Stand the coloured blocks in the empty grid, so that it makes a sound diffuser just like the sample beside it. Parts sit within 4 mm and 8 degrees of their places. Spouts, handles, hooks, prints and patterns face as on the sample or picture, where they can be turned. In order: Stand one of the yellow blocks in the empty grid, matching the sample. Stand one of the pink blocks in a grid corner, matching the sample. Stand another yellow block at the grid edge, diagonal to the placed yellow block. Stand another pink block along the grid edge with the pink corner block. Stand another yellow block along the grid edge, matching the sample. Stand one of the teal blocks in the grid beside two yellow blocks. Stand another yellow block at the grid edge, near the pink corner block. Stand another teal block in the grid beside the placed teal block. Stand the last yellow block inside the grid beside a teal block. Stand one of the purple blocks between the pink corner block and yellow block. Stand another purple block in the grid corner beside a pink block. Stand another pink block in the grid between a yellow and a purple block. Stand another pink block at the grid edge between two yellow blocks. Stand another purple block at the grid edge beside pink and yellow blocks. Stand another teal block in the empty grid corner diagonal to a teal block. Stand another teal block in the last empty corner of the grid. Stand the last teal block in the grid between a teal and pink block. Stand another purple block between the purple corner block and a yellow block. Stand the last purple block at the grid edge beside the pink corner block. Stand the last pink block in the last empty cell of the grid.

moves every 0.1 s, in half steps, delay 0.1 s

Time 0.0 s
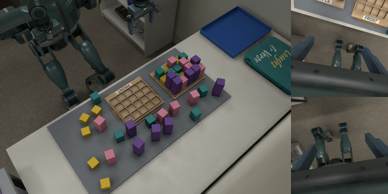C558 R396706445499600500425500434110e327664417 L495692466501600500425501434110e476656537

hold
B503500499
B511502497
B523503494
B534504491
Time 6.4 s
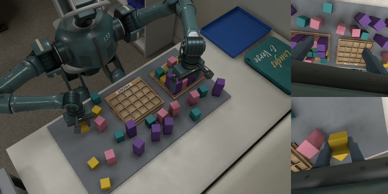C558 R432741366499600499410499456037e357683362 L540702392501600500415501447110e536658466

R546436557500490500500e551448502 L493558504500504500460
R559464571500490500500 L495560503500502500460e524528505
R565490579500492500500 L495558503500502500465
R567508584502492501500 L493560504500504500500
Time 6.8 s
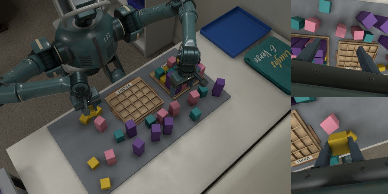C558 R442732379499600499413499450037e366675362 L538713392501600500414501449078e540662467

R565518583502490501500 L493558504500504500500
R564526581501490498500e598480507 L493558504499504502500
R565530579501490498500e600484514 L495558503
R563536577501490498500e601494519 L494556505500502500500
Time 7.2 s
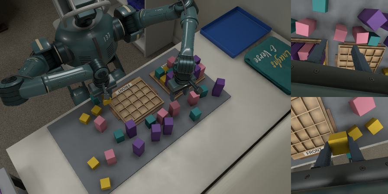C558 R458737400499600499418498443037e394669363 L537728393500600500413500451057e544668468

R560544574501490498500e600504523 L493554502500504500500
R547550559501492498500e584512520 L495544503
R536552542502494501500e565518514 L497534503500502500500e513526498
R521542523502496501500 L498522501e513524499
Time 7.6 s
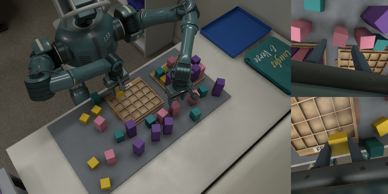C558 R469748413499600499422499438037e413671368 L536738394500600500411500453057e546672467

R508528509501496498500 L498512499
R499514502 L498504499
hold
hold
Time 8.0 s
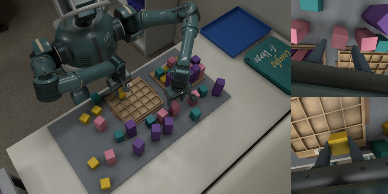C558 R469752414499600500423499437037e415672368 L535740394501600500411500454057e547674467

hold
R500506500 L500504500
R500512500 L502508499
R500518500 L502516499
R500520500 L501524498502502501500
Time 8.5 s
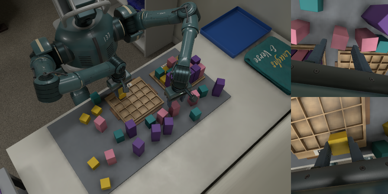C558 R470753414500600500423499437037e416673367 L536741394500600500411500454057e547675467

R500520500 L500528500
R500518500 L500526500500500500500
R500516500 L500522500
R500514500 L500516500
